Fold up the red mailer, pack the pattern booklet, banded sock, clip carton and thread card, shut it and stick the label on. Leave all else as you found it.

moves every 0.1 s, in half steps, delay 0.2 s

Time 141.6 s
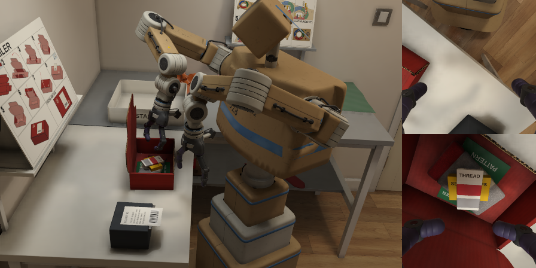C531 R469693548478597486553500415051t500466632i500534633e464602600 L505690504500600500567500425101t500559646i500441647e538598466

hold
B499500492
B498500478
B497500463
B496501449
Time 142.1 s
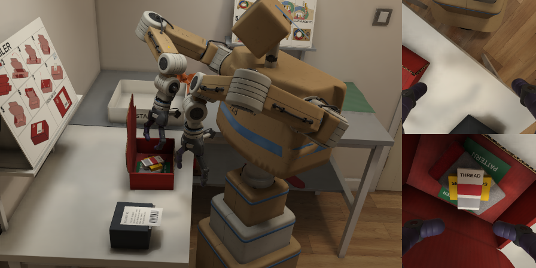C531 R468693548478597487552500415051t500466632i500534633e464602601 L505690505500600500566500425101t500559646i500441647e537598466

B495501437
B495501429
B494501425
B494500427
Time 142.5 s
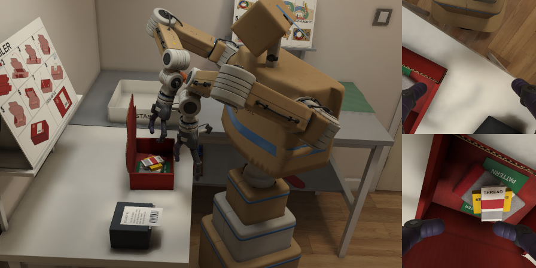C531 R471693566476597491537500407051t500466632i500534633e477602621 L500690517500600500553500415101t500559646i500441647e523598475

B495500431
B496501440
B496501454
B497500468
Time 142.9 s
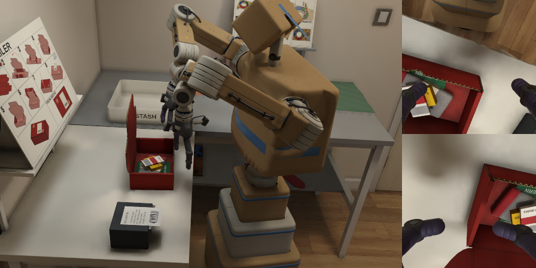C531 R478693587475597495518500402051t500466632i500534633e494602638 L496690533500600500535500406101t500559646i500441647e511598486

B499500484
hold
hold
hold
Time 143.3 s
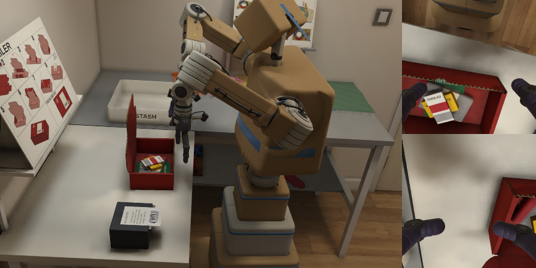C531 R482693594474597497510500401051t500466632i500534633e500602643 L496690539500600500527500404101t500559646i500441647e508598490

hold
hold
hold
R499492496490510492500t500501498i500498497 L493494477511492499500t500497500i500503500
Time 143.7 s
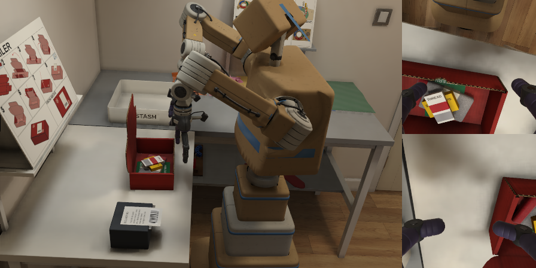C531 R482693594475597498510500401051t500466632i500534633e500602643 L496690539500600500527500404101t500559646i500441647e508598490

R499488491480520485500t500503498i500498499 L485492455522484497500t500488500i500512500
R497486489477524480500t500505498i500494499 L484492446527482496500
R499488489477524480500t500501500i500498500 L485492444525482495500t500491500i500512499
R499488491477524482500t500502500i500495499 L486492447524482497500t500496500i500512492
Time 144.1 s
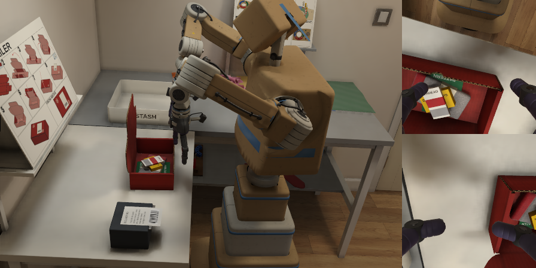C531 R481692593479598492503493400048t500467631i500532631e501603647 L494689535501600507533507406094t500555646i500445647e507599480

R499488491477524482500t500498500i500502499 L485492449524482497500t500497500i500512488
R499486491475524479500 L485492449527482496500t500495497i500512486
R499488491475524479500 L483492448527482496500t500493492i500511490
R499488491477526482500 L483492448525480495500t500491489i500511495e540526416
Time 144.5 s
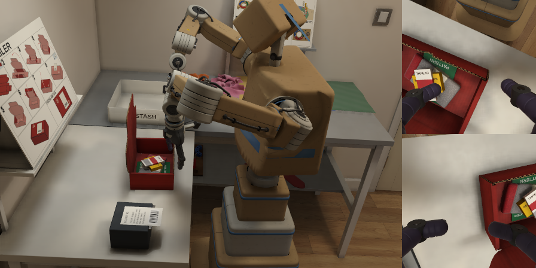C531 R481690591491597478483477404042t500469631i500528631e503607655 L490688524501597526545523414068t500546646i500462640e510604457

R500488494477526480500i500501500 L483492448525480495500t500488487i500510498
R498488493475524481500 L481490454523482493500t500490491i500505500
R496488494475524481500 L482492460524482491500t500493495i500505500
R489488501477526480500 L481492468521482486500t500496499i500505500
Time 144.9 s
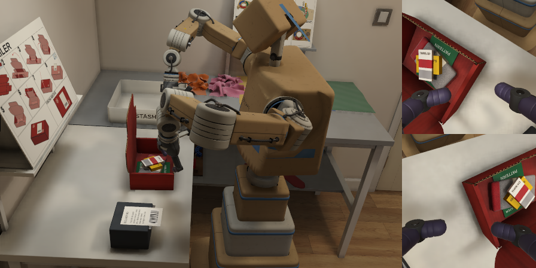C531 R480688589499593463462466414047t500468630i500531631e506612662 L486687514499590543557536426044t500535635i500475631e518610439

R483488507477526480500 L480492477520482483500t500496500
R475490513477526480500 L481492481519482481500t500496500
R471492518477526480500 L482492484519482481500t500492500
R468490519479526480500 L482492486519482481500t500495498i500504498
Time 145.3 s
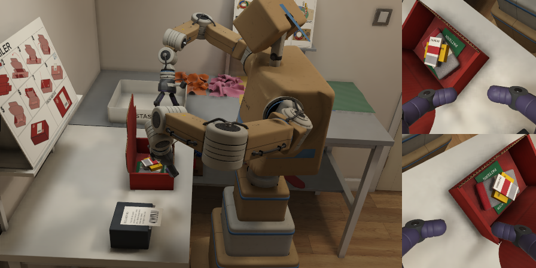C531 R477685588504584446440459432047t500468630i500532631e510619671 L481685507501581558571540442029t500526630i500481631e524617430

R468490519479528480500 L482492484519482481500t500496500i500500499
R469490517479528480500 L482490484519484481500t500499499i500505498
R471492518479526480500 L482492486519484481500t500495498i500510496
R469490517477526480500 L482492486519482481500t500499500i500501500
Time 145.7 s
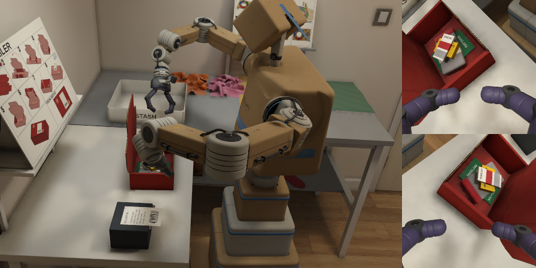C531 R470684592504574433422460452047t500468630i500532631e513624675 L477684504504572569583536458021t500520629i500483629e525621428

R469490517477526480500e506518513 L482492484519482481500t500500501i500495502
R472490516479528480500 L484492484519484481500
R474490517479528480500 L484494484519484481500
R471490518479526480500 L484494484519482481500
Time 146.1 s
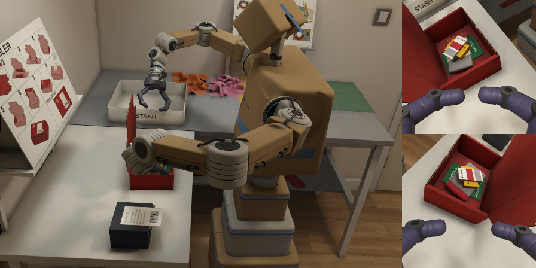C531 R463682595500562422410467474047t500468630i500532631e515628678 L473682501504562579592528473018t500519629i500485629e525625427

R469490517479526480500 L482492484519482481500
R472490516478526482500 L484492484518482483500
R472492516478528482500 L484492486520482483500
R472490516479528480500 L484492486521482482500
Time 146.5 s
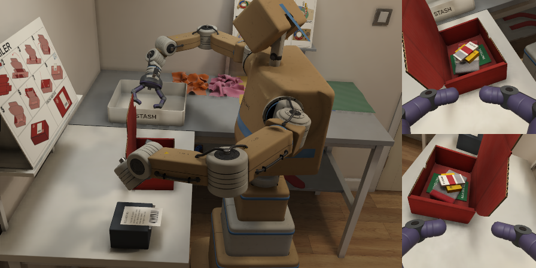C531 R457680598493552415403477493047t500468630i500532631e517632679 L469681498503552586597518486021t500519630i500481630e526629427

R468490513479526480500 L478494489519484481500
R456492500478524482500 L464498501516486484500
R446496484482522486500 L452500518513488487500
R448500472490514491500 L451500528
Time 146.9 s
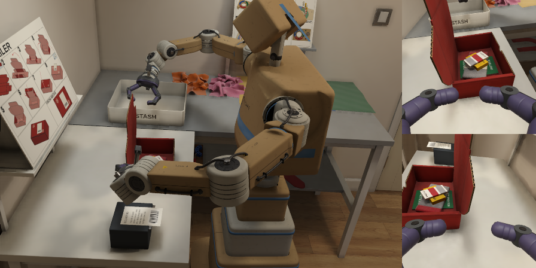C531 R449678601482539410402494517047t500468630i500532631e519639680 L464679495497538592600504501021t500519630i500481630e525636427

R459502465497506497500 L462502527
R477498474 L480500517
L496498505500498500500
L504496501
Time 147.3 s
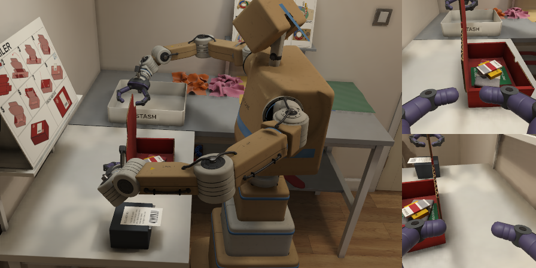C531 R439678596477534409403501525047t500468630i500532631e513642675 L455680500495534594600500505021t500519630i500481630e519638433

hold
hold
hold
R503498503
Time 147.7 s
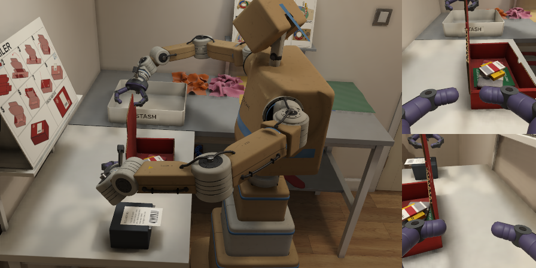C531 R438678595476534409403501525047t500468630i500532631e513642674 L454680500495534594600499506021t500519630i500481630e518638434

R503498503 L503496503
R503498503
hold
hold
hold
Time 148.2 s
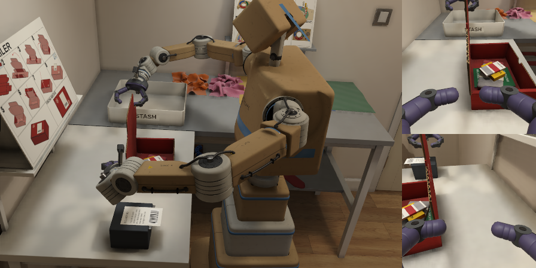C531 R438679596476534409403501525047t500468630i500532631e513642674 L454680501495534594600500506021t500519630i500481630e518638434

L504498539501498498500
L502496578502496494500t500499500
L500496590t500496499i500504498e482516523
L499496580t500495500i500504500
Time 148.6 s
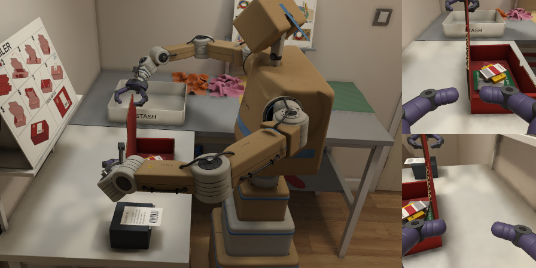C531 R438679596476534409403501526047t500468630i500532631e513642674 L454680506494534594600498506021t500519630i500481630e518639434

L501498549i500504500
L503498522t500497501i500504501
L503496505t500498501i500504501
Lt500497500i500504500
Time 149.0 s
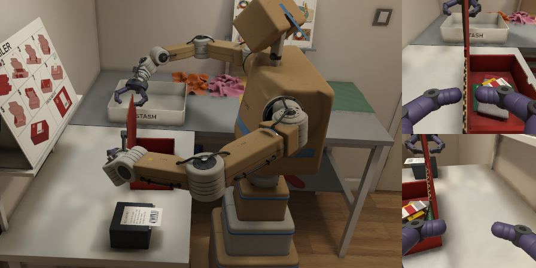C531 R438679596476534409403501525047t500468630i500532631e513642674 L453680520494534594600497507013t500514630i500485630e515642438

R503498499 Lt500497500i500505500
Lt500496500i500505500
L503498499t500496500i500505500
R503496497 Lt500496500i500505500
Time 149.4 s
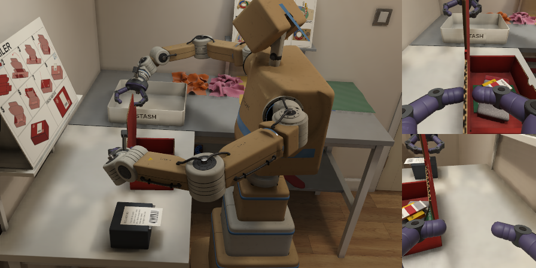C531 R438679596476534409403501525047t500468630i500532631e513642674 L453680520494534594600497508003t500510630i500490631e515642438

R502496480501498498500 Lt500500499i500501499
R499498464499496496500 Lt500495496i500509494
R501498466 Lt500490492i500517488
R503496478501500498500 Lt500487490i500521484
